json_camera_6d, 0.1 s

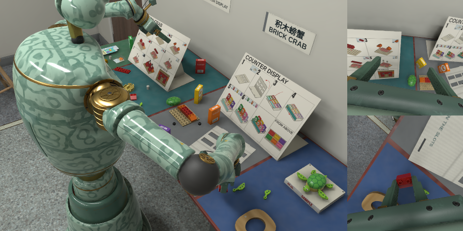R 179 251 1067, 0 75 66, 10 -65 75, 30. L -49 -375 1382, 66 35 67, 38 61 -70, 108. Base. Camera 956, 0 -75 -66
{"right": {"position": [0.179, 0.251, 1.067], "rotation": [-0.995, -0.062, 0.073, 0.096, -0.654, 0.750], "gripper": 0.030}, "left": {"position": [-0.049, -0.375, 1.382], "rotation": [0.651, -0.712, -0.263, 0.382, 0.607, -0.697], "gripper": 0.108}, "base": [0.000, 0.000, 0.000]}

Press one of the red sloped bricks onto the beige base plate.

{"right": {"position": [0.166, 0.217, 1.095], "rotation": [-0.942, -0.221, 0.254, 0.337, -0.620, 0.709], "gripper": 0.000}, "left": {"position": [-0.049, -0.375, 1.382], "rotation": [0.651, -0.712, -0.263, 0.382, 0.607, -0.697], "gripper": 0.108}, "base": [0.000, 0.000, 0.000]}
